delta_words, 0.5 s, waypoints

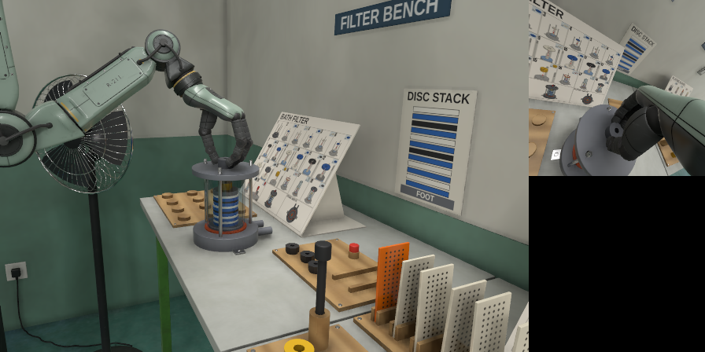R -86 166 887, 2 100 1, 99 -2 -13, 26, tips 19 34 148, 27 80 150, 5 79 150, -16 74 146. Base. Camera 353, 0 23 97, 100 -1 0

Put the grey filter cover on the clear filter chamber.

R up 14 tipaway 0 open 4t500498500i500502500m500502500r500501500 B500500500
